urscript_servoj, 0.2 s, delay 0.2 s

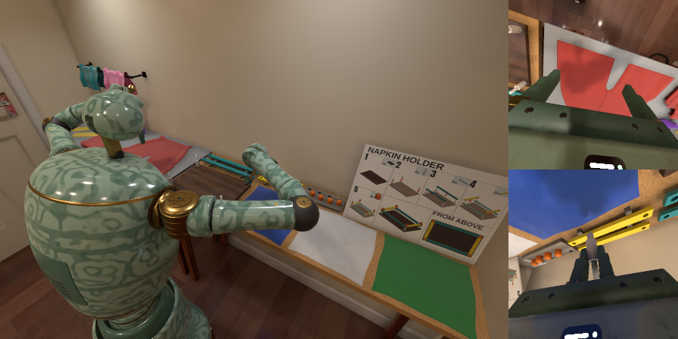R joints 105 67 -84 125 86 -102 109, 571 -325 99, 58 -18 -79, 31 95 1, 16. L joints 125 74 -81 118 164 -143 104, 432 355 190, 0 0 -100, 0 100 0, 110. Torso joints 172. Base. Camera -167 -610 687, 73 39 -57, 47 -88 0
servoj([1.8276, 1.1654, -1.4695, 2.1876, 1.5077, -1.7763, 1.9066]) # right
rq_move(217) # right
servoj([2.1894, 1.2878, -1.4197, 2.0545, 2.8676, -2.5036, 1.8185]) # left
rq_move(0) # left
set_torso([0.172])
set_base([0.000, 0.000, 0.0000])

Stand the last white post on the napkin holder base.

servoj([1.8297, 0.9940, -1.5092, 2.2407, 1.4947, -1.8012, 1.9830]) # right
rq_move(255) # right
servoj([2.1808, 1.2880, -1.4177, 2.0539, 2.8585, -2.4970, 1.8116]) # left
set_torso([0.173])
